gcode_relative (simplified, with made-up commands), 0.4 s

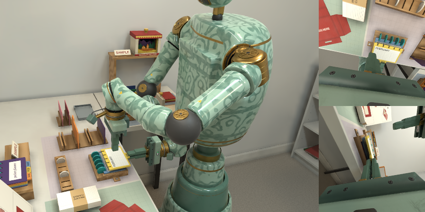R 360 29 835, 100 7 0, 0 0 100, 4. L 440 109 938, 0 0 -100, 8 -100 -1, 0. Base. Camera 628 980 1546, -33 -83 -44, -94 33 8

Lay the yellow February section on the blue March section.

T1 G91 G1 X2.2 Y-0.3 Z-1.2 A0.0 B0.0 C0.0 S0.0
T2 G91 G1 X0.0 Y0.0 Z0.0 A0.0 B0.0 C0.0 S0.3
